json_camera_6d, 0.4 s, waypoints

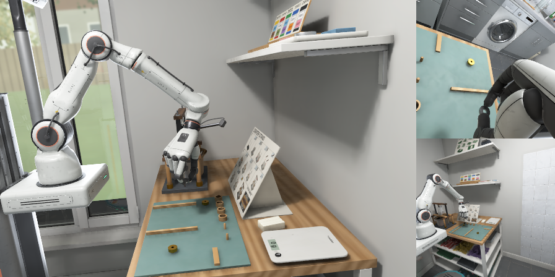R -75 160 1162, 4 95 32, -48 29 -83, 6, tips 25 48 155, 25 85 156, 9 64 92, -15 59 82, -31 59 74. Base. Camera 554, -8 -97 -21
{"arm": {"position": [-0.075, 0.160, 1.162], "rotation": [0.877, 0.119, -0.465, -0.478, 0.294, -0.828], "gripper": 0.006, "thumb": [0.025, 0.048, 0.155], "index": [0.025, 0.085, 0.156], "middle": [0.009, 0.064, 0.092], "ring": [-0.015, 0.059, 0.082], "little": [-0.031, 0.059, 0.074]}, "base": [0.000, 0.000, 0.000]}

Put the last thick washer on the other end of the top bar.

{"arm": {"position": [-0.062, 0.067, 1.263], "rotation": [0.999, 0.013, -0.049, -0.051, 0.335, -0.941], "gripper": 0.000, "thumb": [0.025, 0.051, 0.153], "index": [0.026, 0.083, 0.155], "middle": [0.009, 0.064, 0.092], "ring": [-0.014, 0.059, 0.082], "little": [-0.030, 0.058, 0.075]}, "base": [0.000, 0.000, 0.000]}
